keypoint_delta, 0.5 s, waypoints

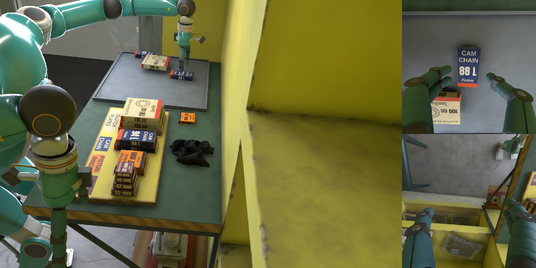R -183 489 391, 0 100 -1, -11 1 99, 126, tips 0 -75 146, 12 74 147, -12 74 147. L -24 587 1334, 0 100 0, -10 0 -99, 63, tips 0 41 146, 12 -40 147, -12 -40 146. Base. Camera 654, 5 57 82, 100 -9 0

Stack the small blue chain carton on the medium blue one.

R500500500i500500500m500500500 L499540501499500495500500504t500500500i500499500m500500500 B500500500
